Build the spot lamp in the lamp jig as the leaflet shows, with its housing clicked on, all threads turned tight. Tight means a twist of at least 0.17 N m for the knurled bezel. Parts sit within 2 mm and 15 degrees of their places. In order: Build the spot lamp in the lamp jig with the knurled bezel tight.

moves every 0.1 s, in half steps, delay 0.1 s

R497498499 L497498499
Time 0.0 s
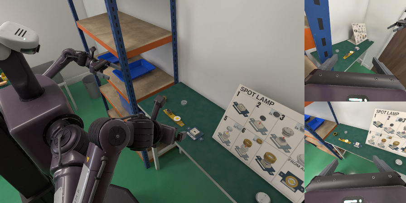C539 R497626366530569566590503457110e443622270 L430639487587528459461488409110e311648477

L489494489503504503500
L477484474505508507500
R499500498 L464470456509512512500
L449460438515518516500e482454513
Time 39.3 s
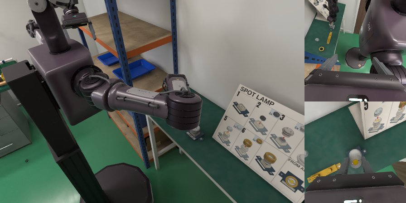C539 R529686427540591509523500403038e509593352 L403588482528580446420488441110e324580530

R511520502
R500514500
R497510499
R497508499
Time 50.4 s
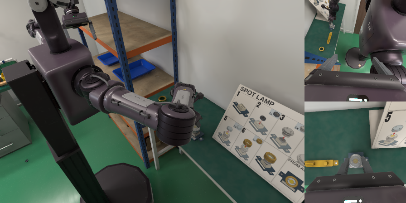C539 R532688428534591525559500420038e502595341 L404588482528580446420488441110e324580530

R497512499500500500497e506498511
R497512499500500500500
hold
hold
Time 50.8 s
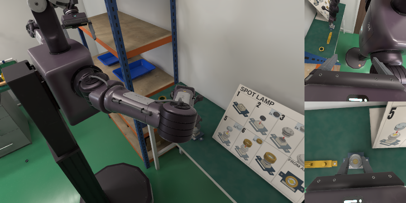C539 R532690428534591525559500420038e504594343 L403588482528580446420489441110e324580530

hold
hold
R499500498500500500512
hold
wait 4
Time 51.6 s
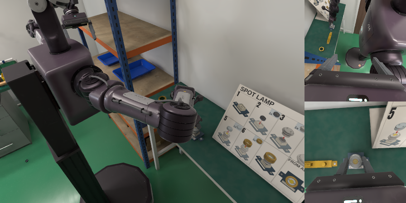C539 R532691428534591525559500420049e503594343 L403588482528580446420488441110e324580530

R497488499
R497470499
R489462517499494503517
R470466546494484507500
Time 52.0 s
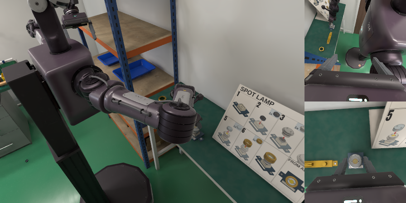C539 R532688428534591525559500420050e503594342 L403588482528580446420488441110e324580530

R457476572491478510500
R450490587489476511500
R444502596489474511500e547484617
R444506596491474510500e536484623
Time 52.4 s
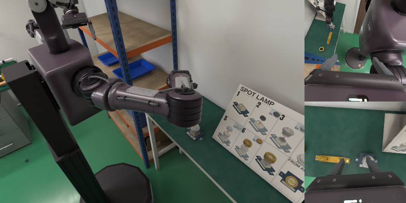C539 R524683442524594524571499430067e511591356 L403588482528580446420488441110e324580530

R444506594490476508500
R445508591488474509500
R445512591488474509500
R445516591489476506500
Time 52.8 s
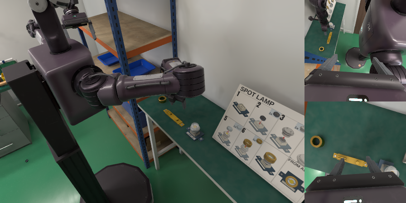C539 R512685464513597519584499445067e516589383 L403588482528580446420488441110e324580530

R446516593489474506500
R447518591488474507500
R450522587487474505500e456510621
R451526585489476504500
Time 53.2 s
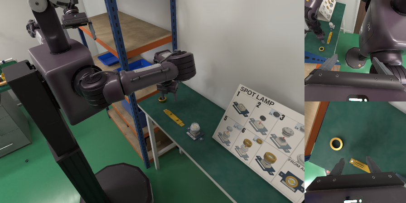C539 R500689485505599511593500462067e512591410 L403588482528580446420488441110e324580530

R458530569489476504500
R471532547486474503500
R484522525490480502500
R495508508
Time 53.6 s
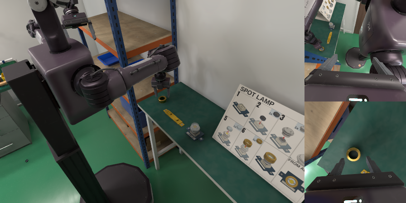C539 R490696501500600501598500481067e499595433 L403588482528580446420488441110e324581530

R499502498
hold
hold
hold
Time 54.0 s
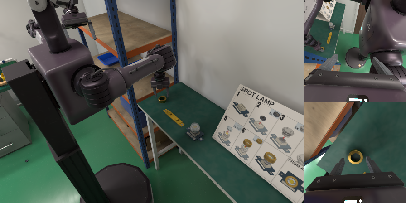C539 R490697502500600500599500485067e497596435 L403588482528580446420488442110e324580530

R499518498
R501536497
R500534496
R500524496
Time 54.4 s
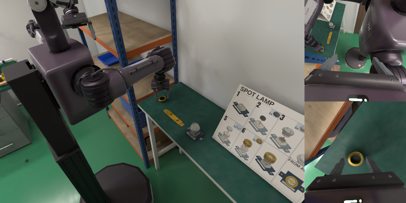C539 R490702502500600500599500485067e496599436 L403588482528580446420488441110e324581530

R499510498502498499500
R499502498
R500498496500500500500
R500498496500500500493
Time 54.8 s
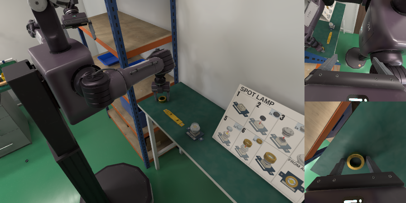C539 R490705502500600500599500486067e496600436 L403588482528580446420488441110e324581530

hold
hold
hold
hold
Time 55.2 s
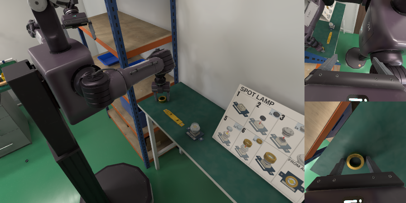C539 R490705502500600500599500486064e496600436 L403588482528580446420488441110e324581530

R499498498500500500493
hold
R499500496500500500493
hold
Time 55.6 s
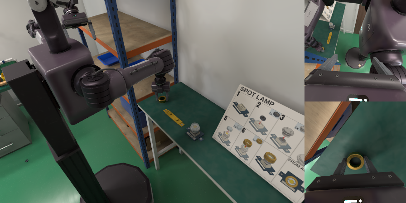C539 R490705502500600500599500486052e496600436 L403588482528580446420488441110e324581530

hold
hold
R499500496501500502493
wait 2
R499486496
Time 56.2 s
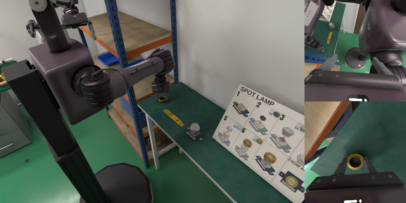C539 R490705502500600500599500486051e496600436 L403588482528580446420488441110e324581530

R502470493500500500500
R515454473500490500500
R529446446500478500500
R539448423500474500500
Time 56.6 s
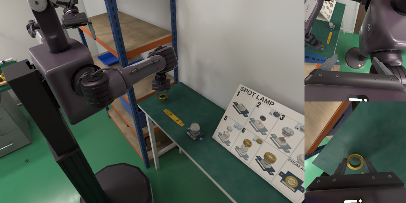C539 R492698498500600500600500491051e499597433 L403588482528580446420488441110e324581530

R545456410500474500500
R550462406500476500500
R550464406498476501500e532460415
R548466407498474501500e524464416
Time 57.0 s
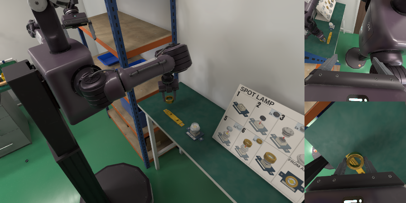C539 R503688479500600501599500511051e510587415 L403588482528580446420488442110e324581530

R547470405500474500500e518468412
R550472402500474500500
R551472404500476500500
R551476404498476501500
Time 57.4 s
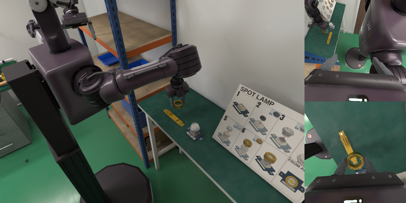C539 R514682458500600501595500531051e514579394 L403588482528580446420488441110e324581530

R551478404498474501500
R549482404500474500500
R547488409500474500500e488514419
R538494426499474498500
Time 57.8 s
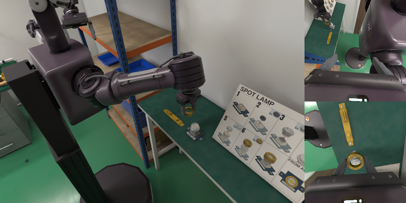C539 R525677437500600501587500549051e514577373 L403588482528580446420488441110e324581530

R526502445497476499500
R513502474498486501500
R504500494500496500500
R500498500
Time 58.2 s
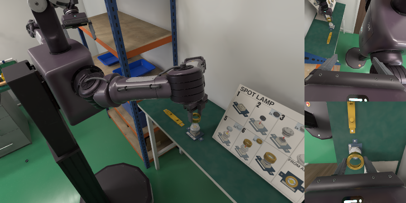C539 R531678428499600500580500560051e511579362 L403588481528580446420488441110e324581530

hold
R497500499500498500500
R497518497500484500500
R497538497500470500500e507524506
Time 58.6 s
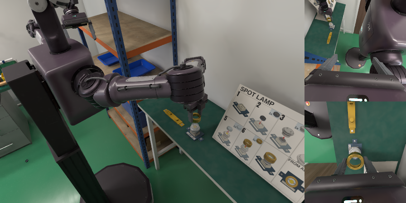C539 R531678428500600500578500562051e511579362 L403588482528580446420488441110e324581530

R497540499500466500500
R499532498500468500500
R497524499502480499500
R497520499
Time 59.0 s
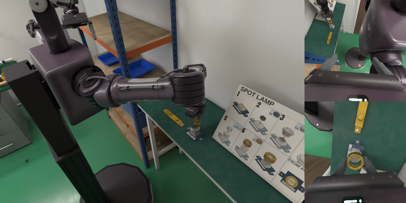C539 R531687427500600500561500579051e513583364 L403588482528580446420488441110e324581530

R497518499499498498500
R498518501
R500516500500500500500
R499512498
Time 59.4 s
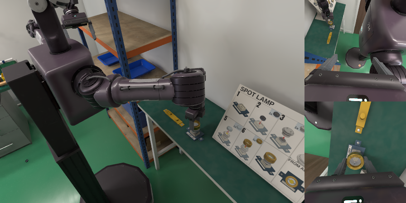C539 R530691428500600500560500580051e513585365 L403588482528580446420488441110e324581530

hold
R497502499
hold
hold
R497502499500544500500
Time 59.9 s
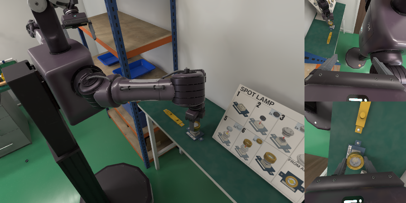C539 R530692427500600500560500580051e513585365 L403588482528580446420488441110e324581530

R497502499500588500500e500526489
R499502498502602499500
R497502499503602501500
R497502499501604502500
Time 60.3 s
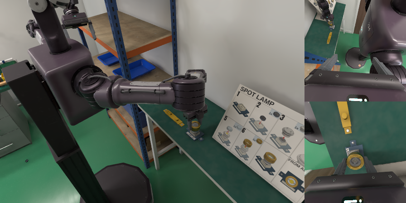C539 R531692428501600500592499540051e513589364 L403588482528580446420488441110e324581530

R497502499501604502500
R497502499500604500500
R496502500500602500500e501508502
R496502500501604502500e501502502
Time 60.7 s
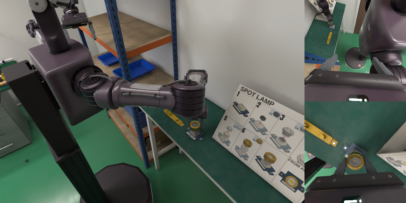C539 R531692427501600500593499464051e513592363 L403588482528580446420488441110e324581530

R496502500503604501500
R496502500501604502500
R496502500501604502500e501504502
R496502500501602502500
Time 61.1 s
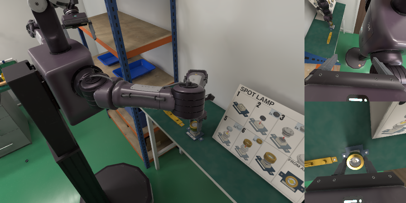C539 R531692427501600500540500408051e513594362 L403588482528580446420488441110e324581530

R496502500503602501500
R496502500503604501500
R496502501501604502500
R496502501501604502500
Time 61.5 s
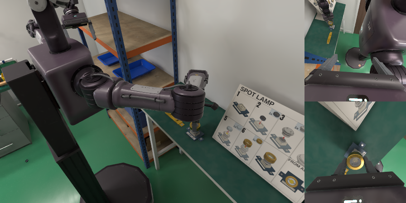C539 R531692427501600500464500407051e513595361 L403588482528580446420488441110e324581530

R496502501502604499500e501508502
R496502501502602499500
R496502501503602501500
R496502501503604501500
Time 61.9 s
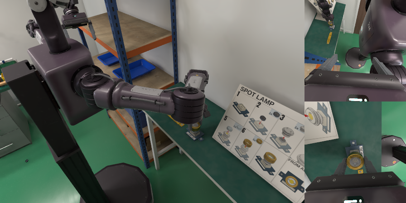C539 R531692427501600499409500459051e513597361 L403588482528580446420488441110e324580530

R496502501502604499500e501504502
R496502501502604499500
R498502501502604499500
R498502501503604501500
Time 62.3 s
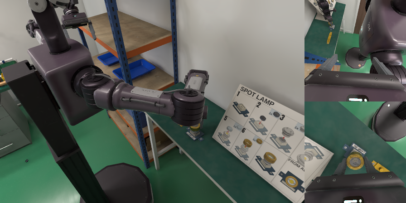C539 R530692427501600500407501536051e512599360 L403588482528580446420488441110e324580530

R498502501503604501500
R498502501500602500500e501502502
R498502501500596500500
R498502501500560500500
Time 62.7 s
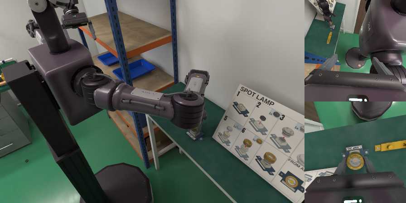C539 R530692427500600500459500591051e512600360 L403588482528580446420488441110e324581530

R498502501502522499500
hold
hold
R498502501500500500510
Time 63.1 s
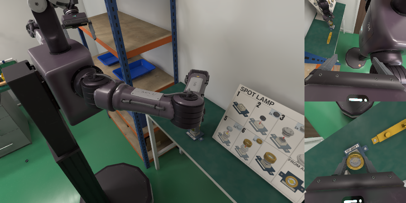C539 R530692427500600500484500599051e512601360 L403588482528580446420488441110e324580530

hold
hold
hold
hold
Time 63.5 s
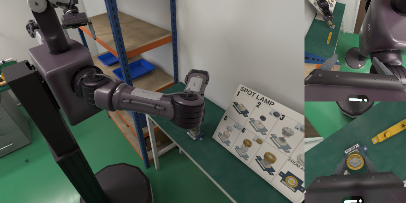C539 R530692428500600500484500599060e512601360 L403588482528580446420488441110e324580530

R499498498
R499498498500476500500
R497498499500432500500
R497498499500404500500
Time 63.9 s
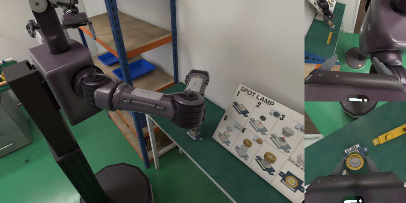C539 R530693428500600500470500595061e512601360 L403588482528580446420488441110e324581530

R499498498500396500500
R499498498500394500500e503490507
R499498498500394500500
R498498501500394500500
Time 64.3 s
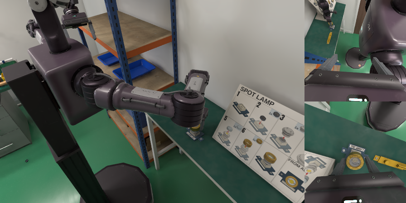C539 R531692427500600500411500545061e512600360 L403588482528580446420488441110e324580530

R497498499500394500500
R497498499500394500500e502490506
R497498499500394500500
R500498500502394499500
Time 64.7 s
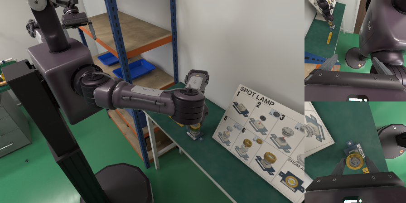C539 R530692427500600500406500466061e512598361 L403588482528580446420488441110e324580530

R499498498500394500500e505490507
R499498498499394498500
R498496501499394498500
R497496499500394500500
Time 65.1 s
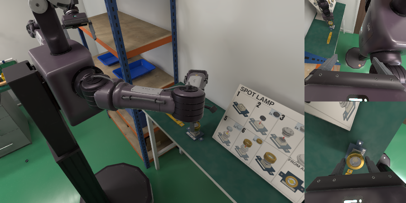C539 R530692427500600500461500408061e513596361 L403588482528580446420488441110e324581530

R497500499500394500500e503486507
R499500498500394500500
R500498500500396500500
R497500499500394500500
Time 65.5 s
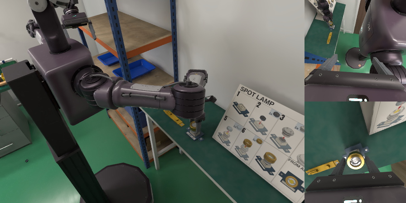C539 R530692428500600500540500408061e513593362 L403588482528580446420488441110e324580530

R497498499500394500500
R499498498500394500500e502484506
R499498498500394500500
R497498499500418500500
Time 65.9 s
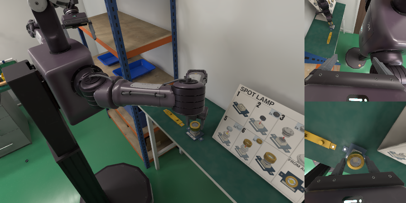C539 R531692427500600500594500466061e513591363 L403588482528580446420488441110e324580530

R497498499500462500500
hold
hold
R499498498500500500493
hold
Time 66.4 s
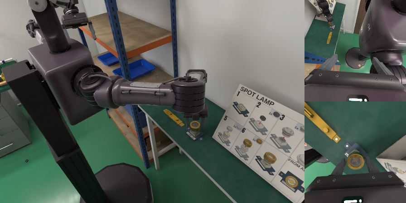C539 R530692427500600500600500493061e513590363 L403588482528580446420488441110e324581530

hold
hold
R497500499
R497500499500500500493
hold
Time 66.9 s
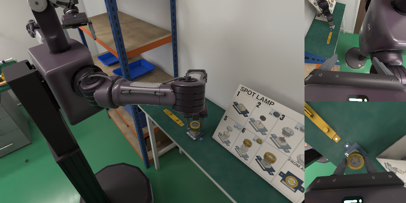C539 R531692427500600500600500493051e513590363 L403588482528580446420488441110e324581530

R497498499500500500493
hold
R497498499500500500493
R497498499500526500500
R497500499502570499500
R497500499502598499500
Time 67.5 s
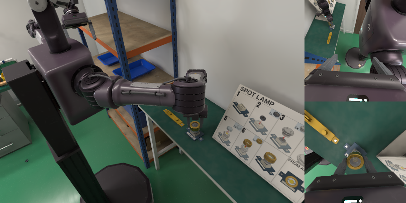C539 R530692427500600500597500477051e513590363 L403588482528580446420488441110e324581530

R497500499501608502500e500508500
R497500499501608502500
R497500499500608500500
R497500499500608500500
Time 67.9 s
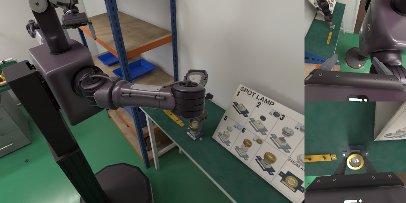C539 R531692427501600500550500413051e513593362 L403588482528580446420488441110e324581530

R497500499501608502500e503506503
R497500499501608502500
R496500500501610502500
R496500500500610500500
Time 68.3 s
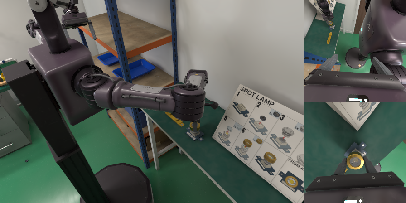C539 R531692427501600500469500405051e513595361 L403588482528580446420488441110e324581530

R496500500501608502500
R496500500501608502500e501506504
R496500500501608502500
R496500500501608502500
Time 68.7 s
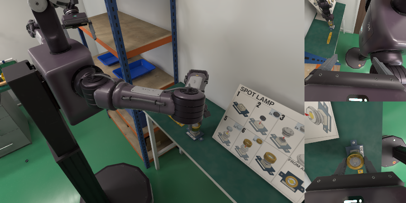C539 R531692427501600500409501459051e512597361 L403588482528580446420488441110e324581530

R496500501501608502500
R496500501501610502500e501504504
R496500501503608501500
R496500501503608501500
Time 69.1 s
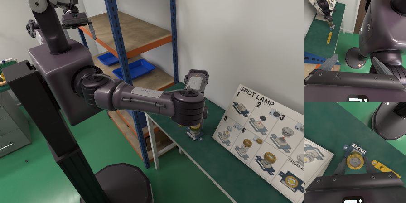C539 R531692427501600500408501540051e512599361 L403588482528580446420488441110e324581530

R496500501503608501500
R496502501503608501500
R496502501503610501500e501504502
R498502501503584501500
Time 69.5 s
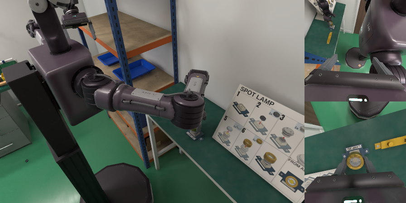C539 R531692427501600499468501595051e512601360 L403588482528580446420488441110e324581530

R498500501501538502500
hold
R498500501503502501500
hold
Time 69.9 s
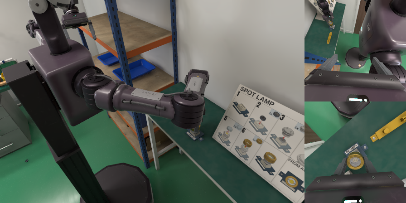C539 R531692427500600499495501600051e512601360 L403588482528580446420488441110e324581530

hold
R498500501502498499511
hold
hold
hold
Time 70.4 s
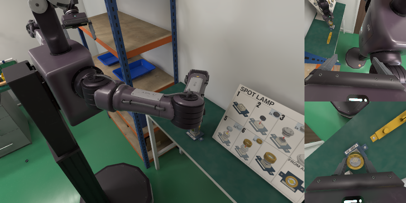C539 R531692427501600500495500600051e512601360 L403588482528580446420488441110e324581530

R498500501
hold
R499498498500476500500
R499498498500432500500
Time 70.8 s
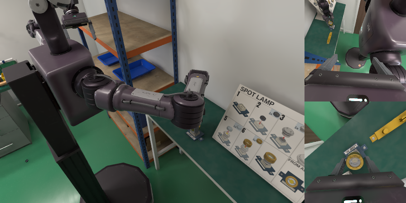C539 R530692428500600500495500600062e512601360 L403588482528580446420488441110e324581530

R497498499500402500500
R497498499500392500500
R500500500500392500500e502490506
R500500500500392500500
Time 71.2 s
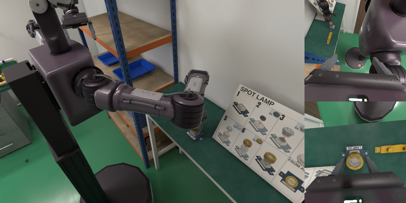C539 R530692427500600500435500576062e512600360 L403588482528580446420488441110e324581530

R497498499499390498500
R497498499499390498500
R499498498500392500500e502490506
R499498498500392500500
